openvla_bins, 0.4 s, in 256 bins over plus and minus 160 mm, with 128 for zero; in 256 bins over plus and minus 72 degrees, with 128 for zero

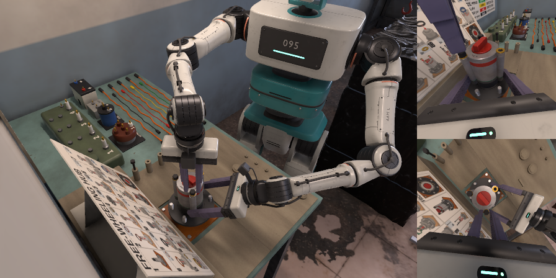R -44 129 745, -1 73 68, 100 6 -6, 22. L -33 185 847, -83 20 51, 27 -65 70, 95. Base. Camera 1602, 1 -73 -68

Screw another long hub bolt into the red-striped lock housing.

128 128 128 129 66 70 44 128 128 128 128 128 128 171 128 128 128
